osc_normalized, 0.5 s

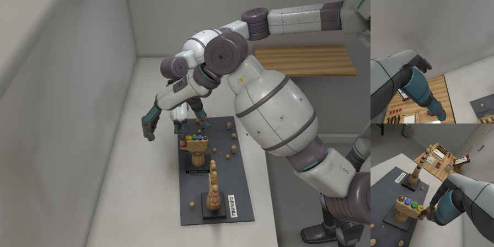R 771 -126 217, 1 0 -100, 16 99 0, 5, tips 21 40 153, 24 76 155, 9 55 79. L 804 205 570, 0 0 -100, -100 0 0, 119, tips 22 14 152, 30 -130 154, 6 -130 154. Base. Camera 841 861 1215, -6 -72 -69, -99 14 -5

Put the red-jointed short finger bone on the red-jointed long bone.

[-0.009, -0.011, -0.032, 0.000, 0.000, 0.000, 1.00, 0.000, 0.000, 0.000, 0.000, 0.000, 0.000, 0.000, 0.000, 0.000, 0.000, 0.000, 0.000, 0.000, 0.000, 0.000, -1.00, 0.000, 0.000, 0.000, 0.000, 0.000, 0.000, 0.000, 0.000, 0.000, 0.000, 0.000, 0.000]
